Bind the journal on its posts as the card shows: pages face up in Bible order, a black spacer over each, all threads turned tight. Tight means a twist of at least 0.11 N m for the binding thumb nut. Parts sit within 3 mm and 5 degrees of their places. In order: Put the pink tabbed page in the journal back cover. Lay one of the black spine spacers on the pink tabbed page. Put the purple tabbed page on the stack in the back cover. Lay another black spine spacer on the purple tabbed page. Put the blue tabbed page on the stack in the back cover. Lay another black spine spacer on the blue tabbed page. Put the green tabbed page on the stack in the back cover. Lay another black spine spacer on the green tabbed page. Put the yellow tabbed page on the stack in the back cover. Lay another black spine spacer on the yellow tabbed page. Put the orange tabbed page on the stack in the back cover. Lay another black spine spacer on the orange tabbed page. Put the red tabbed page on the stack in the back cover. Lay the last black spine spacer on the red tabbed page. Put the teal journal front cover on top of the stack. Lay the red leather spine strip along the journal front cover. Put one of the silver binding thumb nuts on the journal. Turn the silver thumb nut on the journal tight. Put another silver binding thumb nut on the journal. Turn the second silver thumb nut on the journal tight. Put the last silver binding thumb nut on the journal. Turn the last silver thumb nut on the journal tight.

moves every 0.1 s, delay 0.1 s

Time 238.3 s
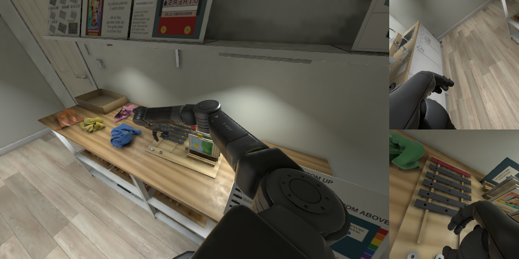C538 R450630393485599497568512573028t515526624i523568626m507569625r490541566l479539559e513564349 L382570216500600500596500471096t515512623i521394624m504394625r487393622l472396602e397554138 E457539

R515508523502488495500
R518510527503485494500
R518508528503485494500
R516505524503487494500
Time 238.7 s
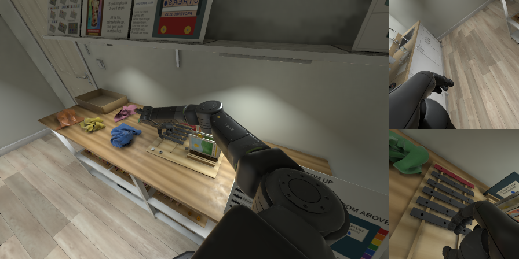C538 R456633402492600497557507582028t515526624i523568626m507569625r490541566l479539559e516565349 L382570216500600500596500471096t515512623i521394624m504394625r487393622l472396602e397554137 E457539

R512506518502490495500
R508513512501493497500
R506521508501495498500
R503521504
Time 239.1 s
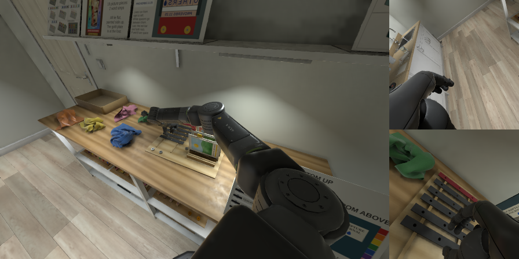C538 R461636410499600499545501590028t515526624i523568626m507569625r490541566l479539559e517567349 L382569216500600500596500471096t515512623i521394624m504394625r487393622l472396602e397554137 E457539

R502514501e497505498
R501506500e498500499
R500501500
hold
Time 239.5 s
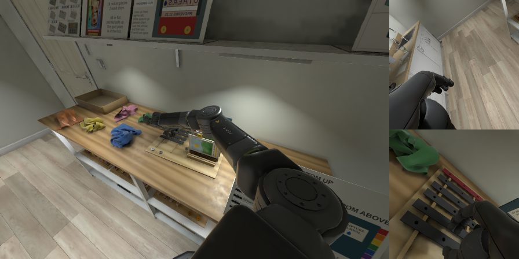C539 R462643411500600500543500591028t515526624i523568626m507569625r490541566l479539559e516570348 L382570216500600500596500471096t515512623i521394624m504394625r487393622l472396602e397554137 E457539

hold
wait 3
R502499500
R503499500
hold
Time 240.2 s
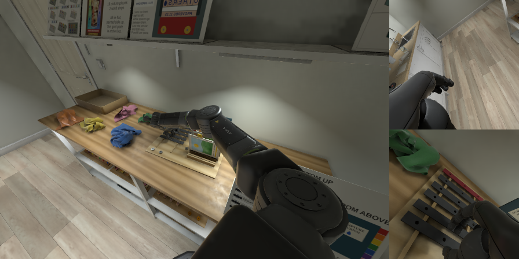C538 R462643411500600500543500590028t515526624i523568626m507569625r490541566l479539559e516569349 L382570216500600500596500471096t515512623i521394624m504394625r487393622l472396602e397554137 E457539

hold
hold
R499504499
R498509499500499500500
R498511498
